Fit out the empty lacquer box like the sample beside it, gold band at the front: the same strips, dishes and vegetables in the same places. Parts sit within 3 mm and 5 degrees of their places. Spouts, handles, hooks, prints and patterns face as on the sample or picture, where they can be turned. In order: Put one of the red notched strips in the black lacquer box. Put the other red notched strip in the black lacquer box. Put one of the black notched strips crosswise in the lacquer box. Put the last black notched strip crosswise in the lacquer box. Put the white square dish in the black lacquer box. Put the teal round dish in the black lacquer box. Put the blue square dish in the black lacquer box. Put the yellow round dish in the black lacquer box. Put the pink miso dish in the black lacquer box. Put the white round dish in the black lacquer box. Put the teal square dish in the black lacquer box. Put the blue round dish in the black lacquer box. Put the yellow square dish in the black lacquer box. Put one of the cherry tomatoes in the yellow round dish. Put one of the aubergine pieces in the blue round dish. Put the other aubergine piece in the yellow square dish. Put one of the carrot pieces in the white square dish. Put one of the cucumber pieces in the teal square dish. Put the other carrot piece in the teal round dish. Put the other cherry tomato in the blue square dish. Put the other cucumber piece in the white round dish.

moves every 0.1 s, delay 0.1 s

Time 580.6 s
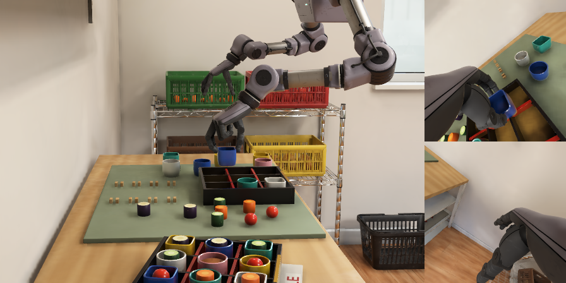C511 R503575864500600500400500493096t515488623i526605624m505606625r484606622l460602603e604520894 L507590657500600500600500508047t514486624i523423626m505423625r488458556l472461551e610527661

L491502445
L491504449
L493509463
L496512478
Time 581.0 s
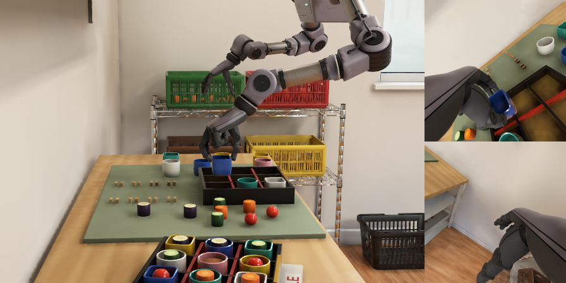C511 R503575864500600500400500493096t515488623i526605624m505606625r484606622l460602603e604520894 L503592635500600500600500508047t514486624i523423626m505423625r488458556l472461551e602521654

L499510492
hold
hold
hold
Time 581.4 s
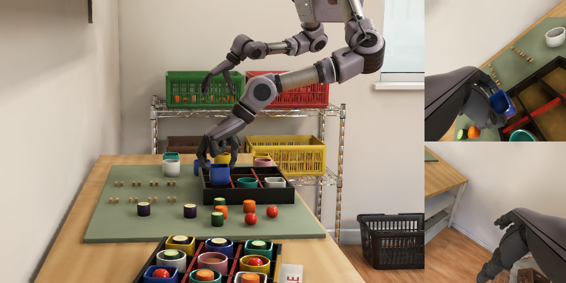C511 R503575864500600500400500493096t515488623i526605624m505606625r484606622l460602603e604521894 L502595631500600500600500508047t514486624i523423626m505423625r488458556l472461551e601523655

L500507500
L499514500501500501500
L499519501502500501500
L499520500
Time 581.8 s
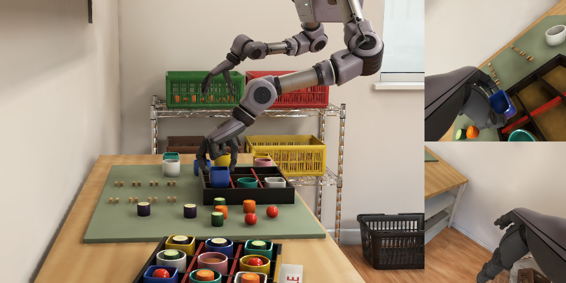C511 R503575864500600500400500493096t515488623i526605624m505606625r484606622l460602603e604521894 L502598631499600501600501508047t514486624i523423626m505423625r488458556l472461551e599526658

L499517500t502488499r500499499l500499500
L500510500
L500504500
L500501500
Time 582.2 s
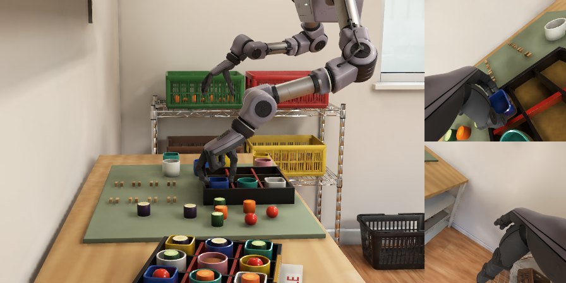C511 R503575864500600500400500493096t515488623i526605624m505606625r484606622l460602603e604521894 L502605631499600502600501508047t515486625i523423626m505423625r488457556l472460551e597529661

hold
hold
Lt501491499i500504499m500505499
L500499499t500497500i500501500m500502500
Lt500501500i500499500m500499500
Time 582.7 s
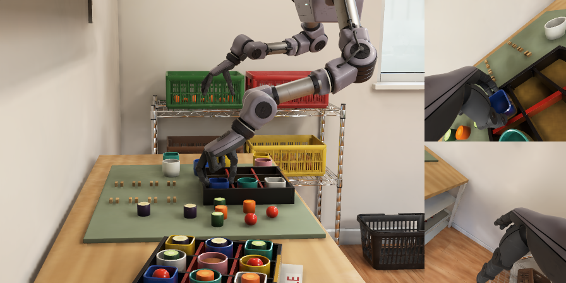C511 R503575864500600500400500493096t515488623i526605624m505606625r484606622l460602603e604521894 L502605631499600502600501508048t515486625i523423626m505423625r488457556l472460551e597529661

hold
Lt500501500i500499500m500499500
Li500499500m500499500
Lt500503500i500497500m500497500
L500498500t500506500i501493500m500493500r500501503l500501502
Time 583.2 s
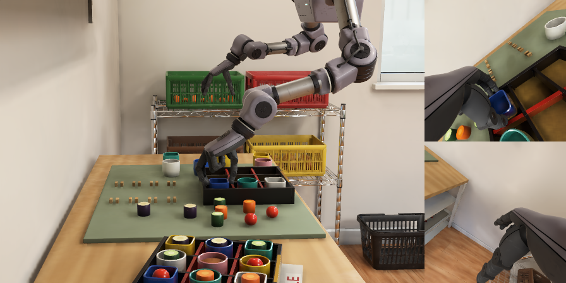C511 R503575864500600500400500493096t515488623i526605624m505606625r484606622l460602603e604521894 L502604631499600502600501508052t515488625i523421626m505422626r488457556l472460551e597529661

L500489500500502500500i501492500m500493500r500502506l500501504
L500480503500505500500t500503500m500495500r500503507l500501504
L501477516500508500500i500498500r500502506l500501505
L502481533500511500500t500499500r500501504
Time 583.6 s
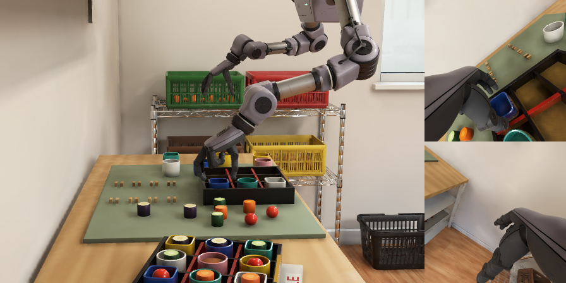C511 R503575864500600500400500493096t515488623i526605624m505606625r484606622l460602603e604520894 L502599632499600501600501503065t515494625i524413626m505414626r489460562l473461555e600525657

L503490547500512500500r500500503l500501503
L502496554500513500500l500501502
L502500557501513500500
L502500555500512500500
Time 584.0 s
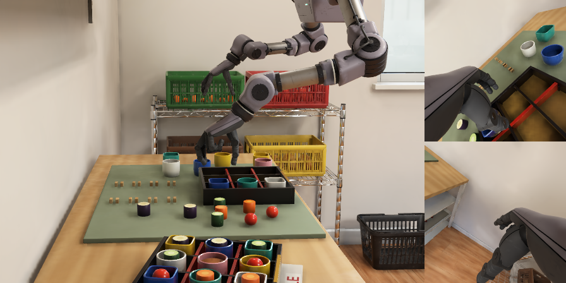C511 R503575864500600500400500493096t515488623i526605624m505606625r484606622l460602603e604521894 L503595652499600501599501486064t515493625i524413626m505414626r489460566l473462559e605528662

L503500555500512499500
L503500556500512499500
L502500556501513500500
L503500557501513500500
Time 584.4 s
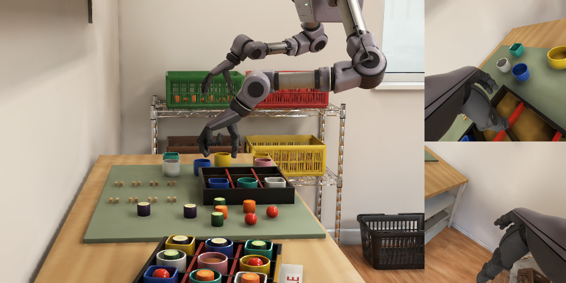C511 R503575864500600500400500493096t515488623i526605624m505606625r484606622l460602603e604521894 L504595675500600500595500469064t515493625i524413626m505414626r489460566l473462559e606539676

L503500557500513500500
L502500556500512500500
L502500555500512500500
L503501555500512499500
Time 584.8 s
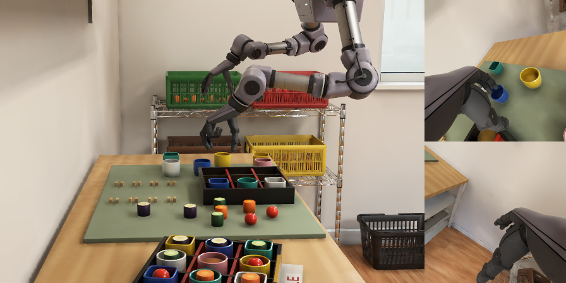C511 R503575864500600500400500493096t515488623i526605624m505606625r484606622l460602603e605521894 L505595698499600500588501453064t515493625i524413626m505414626r489460566l473462559e605549698

L503506553500512499500
L502512546500512499500
L501517529500509500500
L500518514500506500500
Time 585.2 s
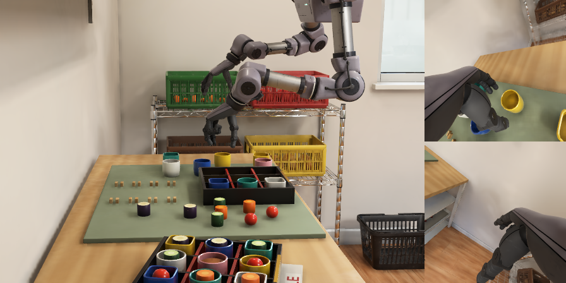C511 R503575864500600500400500493096t515488623i526605624m505606625r484606622l460602603e605521894 L506598718500600500579500438064t515493625i524413626m505414626r489460566l473462559e601552720

L501513503
L500505500
hold
hold
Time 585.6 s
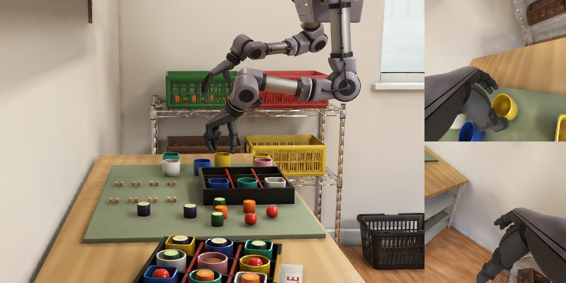C511 R503575864500600500400500493096t515488623i526605624m505606625r484606622l460602603e604521894 L506603720500600500576500436064t515493625i524413626m505414626r489460566l473462559e600552721

L501506499m500502500
L501512499t500496500i500503500m500505500
L501512500t500493500i499507500m500509500
L500508500t500490500i499510500m500510500
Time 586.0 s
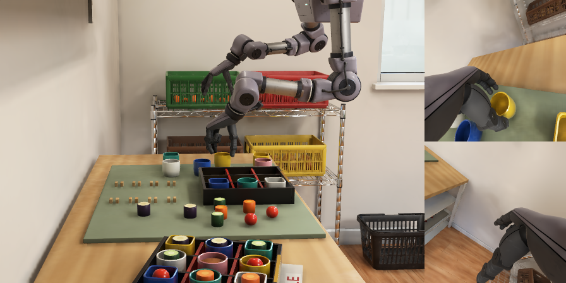C511 R503575864500600500400500493096t515488623i526605624m505606625r484606622l460602603e604521894 L506606720500600500576500436056t515489625i524417626m505419626r489460566l473462559e600552720

Lt500491500i499510500m500505500
Lt500502500i500504500m500500499
Lt500499499m500502499
Lt500493499i500503499m500505499r500500498l500500499
Lt501488499i500505499m500506499r500500497l500500497
L500499500500501500500t501488499r500500497
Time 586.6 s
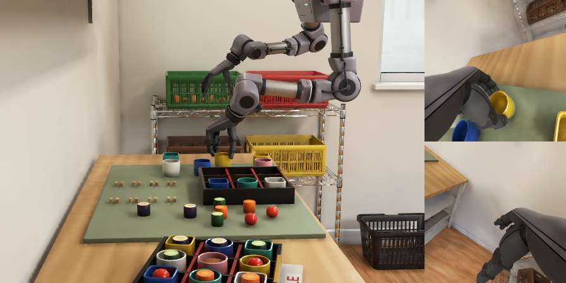C511 R503575864500600500400500493096t515488623i526605624m505606625r484606622l460602603e604521894 L506607720500600500577500436048t515486624i523423626m505423625r489460565l473462559e600552720

L500490500t501487499i500506499m500507499r500500497l500500498
L500478499r500500497l500500498
L503467492500502500500r500500497l500500498
L508462482500503500500r500500497l500500498
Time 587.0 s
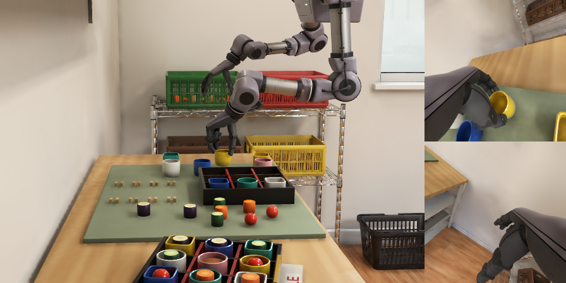C511 R503575864500600500400500493096t515488623i526605624m505606625r484606622l460602603e604520894 L506601720500600500576500435047t515486625i523423625m505424625r489460561l473462555e601552718

L515470467500504500500
L521482456500505500500r500499498l500499498
L524494451501505500500
L524498450501505500500
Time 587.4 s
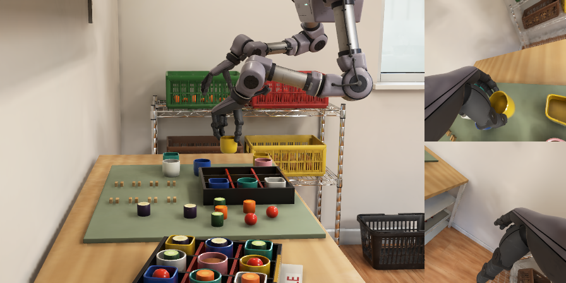C511 R503575864500600500400500493096t515488623i526605624m505606625r484606622l460602603e604520894 L513590706500600499571500430047t515486625i523423625m505424625r488459558l473462553e610544689

L523500451500505500500r500499499l500499498
L523500451500505500500
L524500449500505500500
L524499450500505500500r500499499l500499499
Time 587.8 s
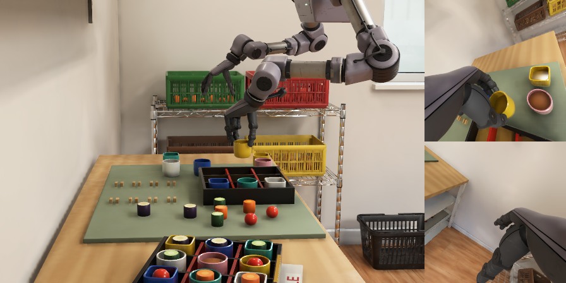C511 R503575864500600500400500493096t515488623i526605624m505606625r484606622l460602603e604520894 L523591686500600500566500425047t515486625i523423625m505424625r488458557l472461551e615518656

L523499451500505500500
L522499453500505500500
L521501455500504499500
L520504456500504499500
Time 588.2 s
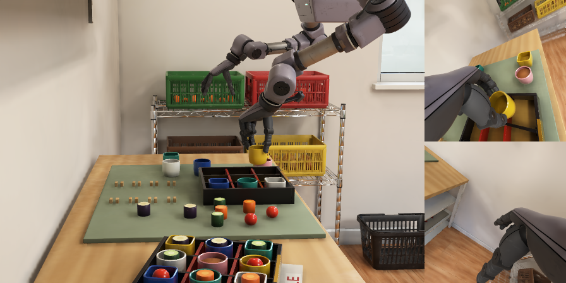C511 R503575864500600500400500493096t515488623i526605624m505606625r484606622l460602603e604520894 L533591666500600500561500421047t515486625i523423625m505424625r488457556l472460550e603484636

L515507465500503500500
L509510480500503500500
L505510492
hold
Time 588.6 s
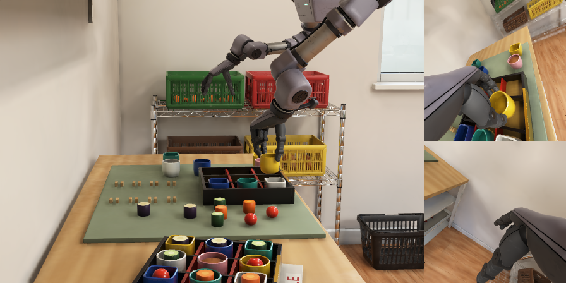C511 R503575864500600500400500493096t515488623i526605624m505606625r484606622l460602603e604520894 L538594654500600500557500418047t515486625i523423625m505424625r488457556l472460550e603485636

hold
hold
L500506501
L500514501499500501500
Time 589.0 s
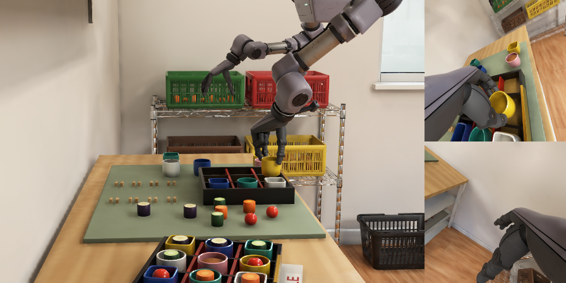C511 R503575864500600500400500493096t515488623i526605624m505606625r484606622l460602603e604521894 L539595653500600500557500418047t515486625i523423625m505424625r488457556l472460550e604488637

L500520501
L500520500
L499516500
L500511501
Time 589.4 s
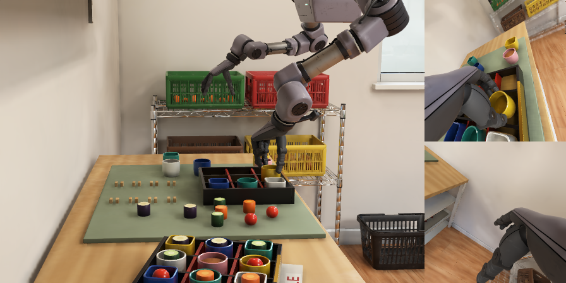C511 R503575864500600500400500493096t515488623i526605624m505606625r484606622l460602603e604521894 L539603653499600499557500418047t515486625i523423625m505424626r488457556l472460550e611503644

L500505501
hold
hold
L500500499t501491499i500504500m500505499
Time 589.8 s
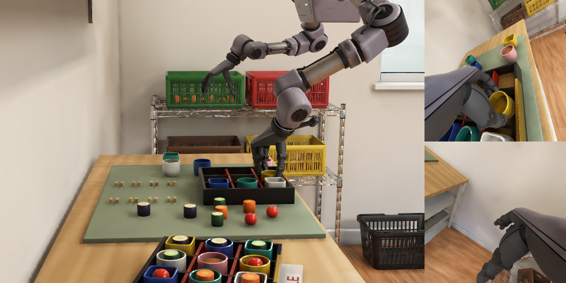C511 R503575864500600500400500493096t515488623i526605624m505606625r484606622l460602603e604521894 L539605654499600499557499418047t515486625i523423625m505424625r488457556l472460550e611505646

L500499499t500497500i500501500m500502500
Lt500501500i500499500m500499500
hold
Lt500501500i500499500m500499500
Li500499500m500499500
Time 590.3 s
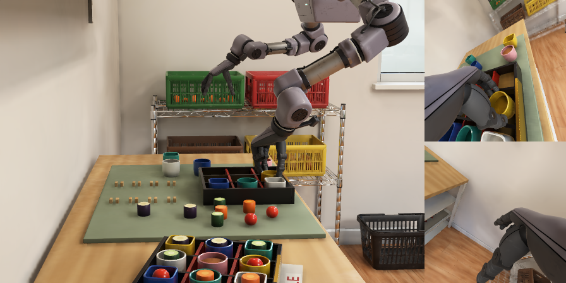C511 R503575864500600500400500493096t515488623i526605624m505606625r484606622l460602603e604521894 L539605653499600499557499418050t515488625i523422625m505422626r488457556l472460550e611505645

Lt500503500i500497500m500497500
L500498500t500506500i501494500m500493500r500501503l500501503
L500489499i501493500m500492500r500502506l500501504
L500479503t500503500r500502507l500501504
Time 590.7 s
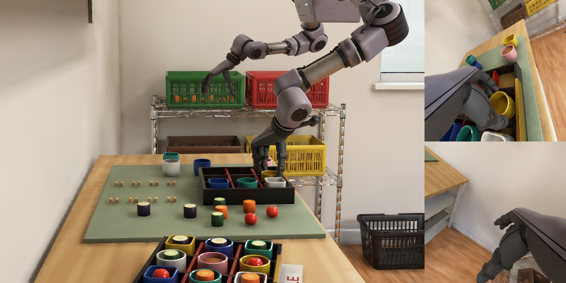C511 R503575864500600500400500493096t515488623i526605624m505606625r484606622l460602603e604521894 L539604654499600499557500418059t515492625i524417626m505417626r488458558l472460552e610501644

L499479520r500501506l500501505
L499486541l500501504
L500494554501500500500t500499500r500500502l500501504
L499498557
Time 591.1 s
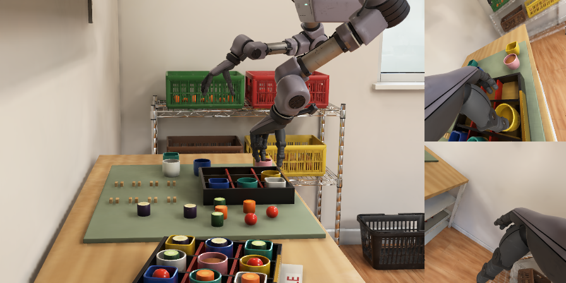C511 R503575864500600500400500493096t515488623i526605624m505606625r484606622l460602603e604521894 L538597664499600499557499418065t515494625i524414625m505413626r489460565l473462558e611495641

L498500558501500500500r500500501
L498501559
L498503555
L498507549
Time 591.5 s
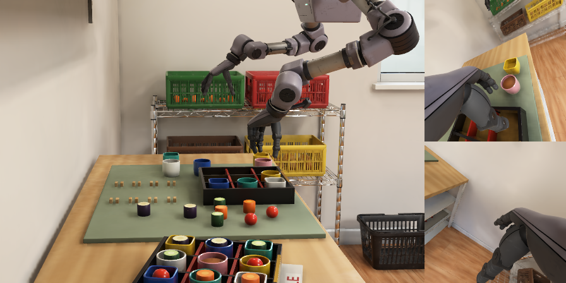C511 R503575864500600500400500493096t515488623i526605624m505606625r484606622l460602603e604521894 L538597688500600500557500418064t515493625i524414625m505413626r489460566l473462559e624520662

L499513534
L500517518
L500512505
L500505501
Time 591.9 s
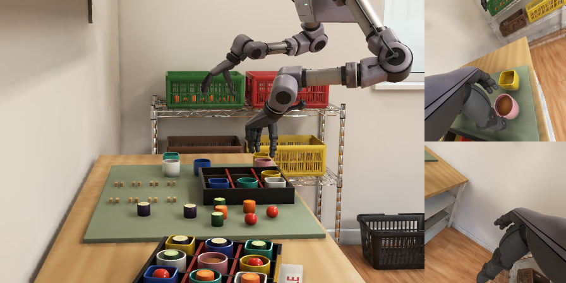C511 R503575864500600500400500493096t515488623i526605624m505606625r484606622l460602603e604521894 L537602701500600500557500418064t515493625i524414625m505413626r489460566l473462559e627533679

hold
hold
L500506500501500499500i500501500m500502500
L500512500t500496500i500505500m500505500
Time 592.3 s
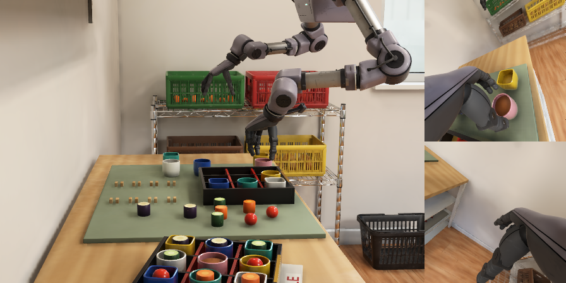C511 R503575864500600500400500493096t515488623i526605624m505606625r484606622l460602603e604521894 L537603701500600500557500418064t515493625i524414625m505413626r489460566l473462559e626533680

L500512500t500493500i499508500m500509500
L501507500t500490500i499510500m500510500
L500503500t500490500i500505500m500506500
L500501500t500502500m500501500
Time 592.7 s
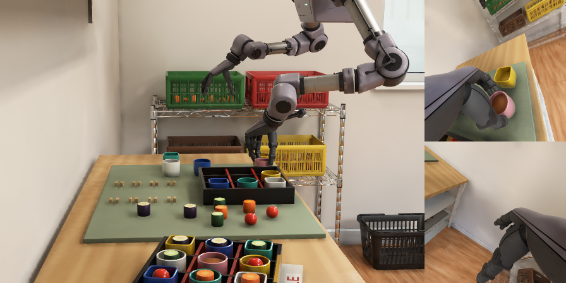C511 R503575864500600500400500493096t515488623i526605624m505606625r484606622l460602603e604521894 L537607701500600501557500418049t515486625i523422626m505422626r489460566l473462559e626535682

Lt500497499m500502499
Lt501492498i500504499m500505498r500500498l500500498
Lt501488498i500505499m500506498r500500497
L500499500l500500497
L500490500t501488499i500506500m500507499r500500497
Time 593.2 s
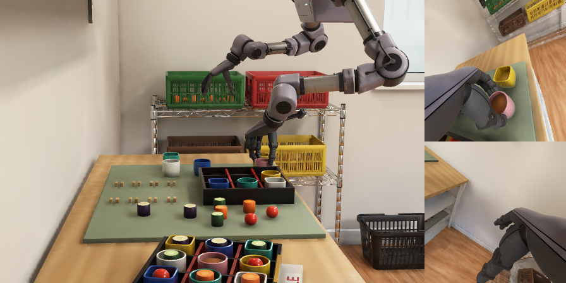C511 R503575864500600500400500493096t515488623i526605624m505606625r484606622l460602603e604521894 L537607701500600500557500418048t515486624i523423625m505423625r489460563l473462557e626535682

L499478498r500500497l500500498
L496466490l500500498
L492461480r500500497l500500498
L488469467
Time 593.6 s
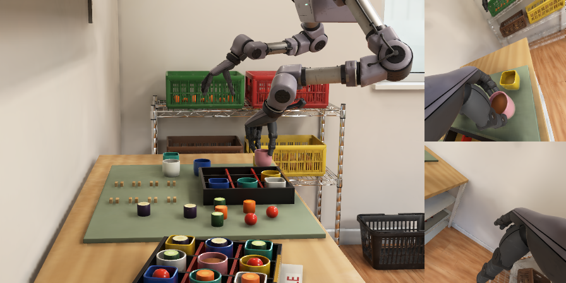C511 R503575865500600500400500493096t515488623i526605624m505606625r484606622l460602603e604520894 L536595697500600500557500418047t515486624i523424626m505424626r489460560l473462554e625525668

L484482456r500499497l500499498
L481494450
L480497449
L480499447r500499499l500499498
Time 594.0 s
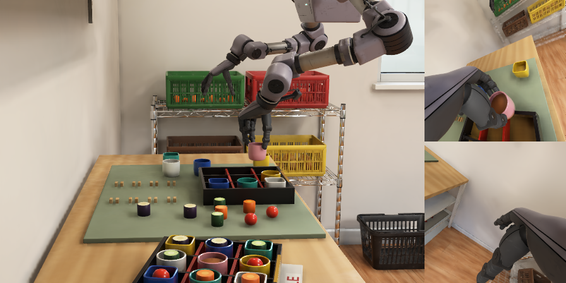C511 R503575864500600500400500493096t515488623i526605624m505606625r484606622l460602603e604520894 L529591678501600501557500418047t515486624i523424626m505424626r488459557l473461553e613507647

L481500447
L482502450
L484505455
L488510468
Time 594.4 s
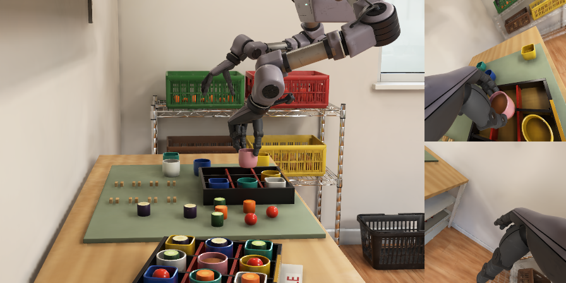C511 R503575864500600500400500493096t515488623i526605624m505606625r484606622l460602603e604520894 L522591657500600501557501418047t515486624i523424626m505424626r488458556l472460551e604506644

L493513481499500500500
L497509493
hold
hold
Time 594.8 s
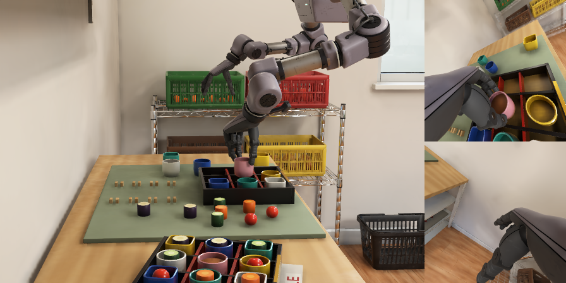C511 R503575864500600500400500493096t515488623i526605624m505606625r484606622l460602603e604521894 L520595651500600500557500418047t515486624i523424626m505424626r488458556l472460551e601512648

hold
L500507501501500500500
L500513501
L500520501502500499500
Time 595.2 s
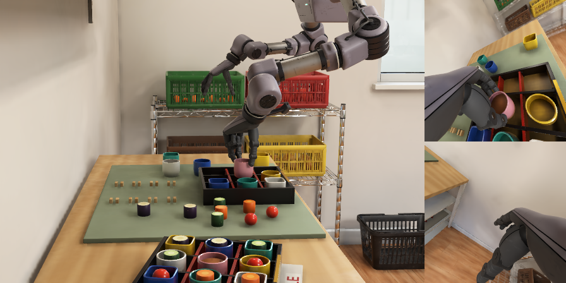C511 R503575864500600500400500493096t515488623i526605624m505606625r484606622l460602603e604521894 L520598652500600501557501418047t515486624i523424626m505424626r488458556l472460551e601515650

L500520500
L500516501
L500510501
L500505500
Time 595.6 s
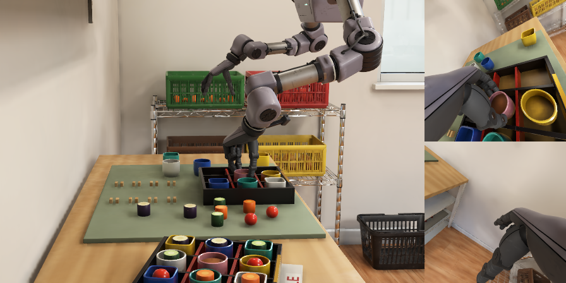C511 R503575864500600500400500493096t515488623i526605624m505606625r484606622l460602603e604521894 L520605652501600502557501418047t515486624i523424626m505424626r488458556l472460551e599522654

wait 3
Lt500491499i500504499m500505499r500499500l500499500
L500499499t500497500i500501500m500502500r500499500
Lt500501500i500499500m500499500r500501500l500501500
Lr500501500l500501500
Lt500501500i500499500m500499500
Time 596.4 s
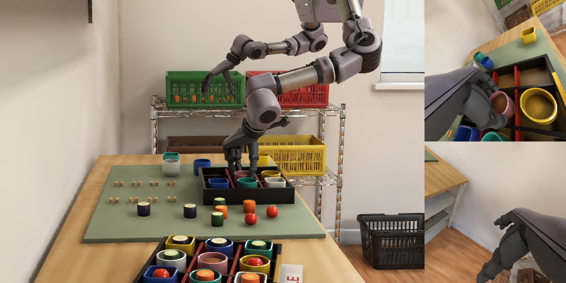C511 R503575864500600500400500493096t515488623i526605624m505606625r484606622l460602603e604521894 L520605652501600502557501418050t515488624i523422626m505422626r488458556l472460551e599522654

Li500499500m500499500
Lt500503500i500497500m500497500
L500498500t500506500i501492500m500493500r500501503l500501502
L500489500t500506500i501492500m500492500r500501505l500501504
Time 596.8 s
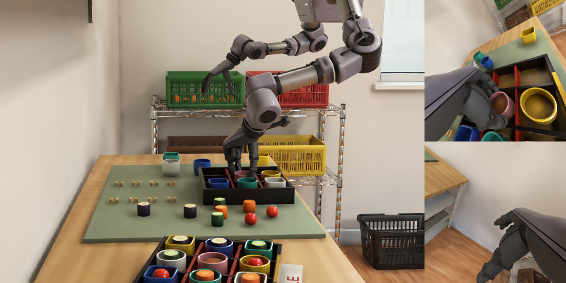C511 R503575864500600500400500493096t515488623i526605624m505606625r484606622l460602603e604521894 L520605652501600502557501418054t515490624i523420626m505420626r488458556l472461551e599522654

L498479502t500503500r500502506l501502505
L486477511t501500500r500501506l500501505
L473481523t500499500l500500504
L462489533r500500503l500500503
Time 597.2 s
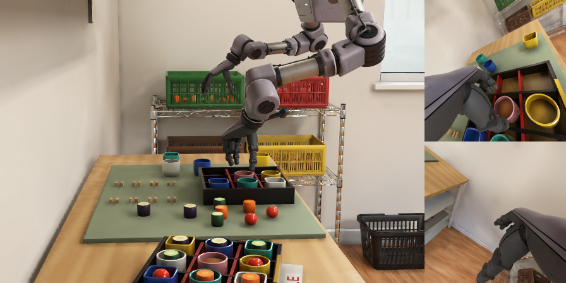C511 R503575864500600500400500493096t515488623i526605624m505606625r484606622l460602603e605521894 L516597654501600502557501418065t515494624i524413626m505413626r489460564l473463557e598520653

L456495537500500501500l500500502
L455500537
L456500536499500500500
L455500537
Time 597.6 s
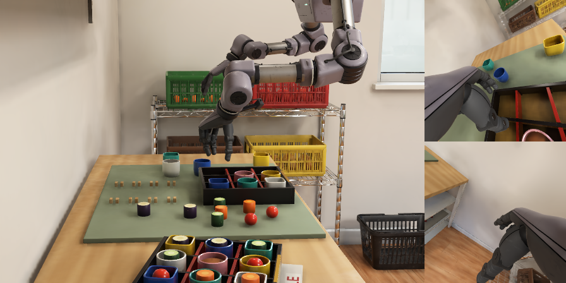C511 R503575864500600500400500493096t515488623i526605624m505606625r484606622l460602603e605521894 L498595669501600502557501418065t515493624i524413626m505413626r489460566l473463559e584536668

L454500538
L456500537
L457501536499500501500
L459505534
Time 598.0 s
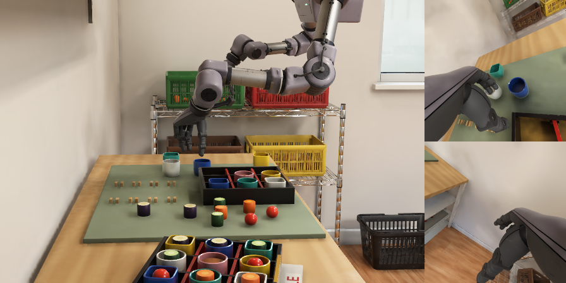C511 R503575864500600500400500493096t515488623i526605624m505606625r484606622l460602603e605521894 L480595684501600502557501418065t515493624i524413626m505413626r489460566l473463559e565542686

L462511531
L474516521
L489519509499500500500
L499514502
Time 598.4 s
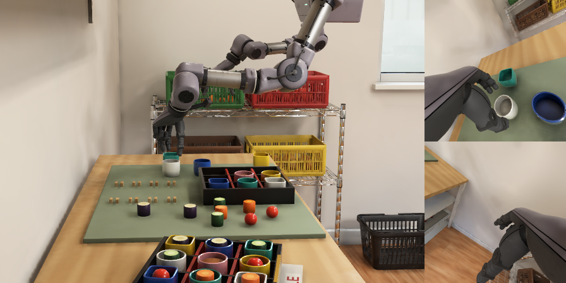C511 R503575864500600500400500493096t515488623i526605624m505606625r484606622l460602603e604521894 L466600695500600501557501418065t515493624i524413626m505413626r489460566l473463559e553541697

hold
hold
hold
L500506500t500496500i500502500m500504500
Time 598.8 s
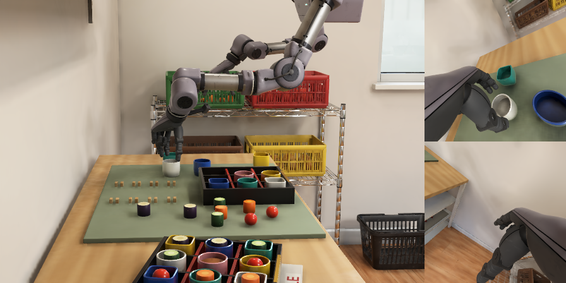C511 R503575864500600500400500493096t515488623i526605624m505606625r484606622l460602603e604521894 L466603695500600500557500418065t515493624i524413626m505413626r489460566l473463559e553542697

L499512499t500493500i499506500m500507500
L500512500t500490500i499509500m500510500
L500508500t500490500i499511500m500506500
Lt500501500i500504500m500506500
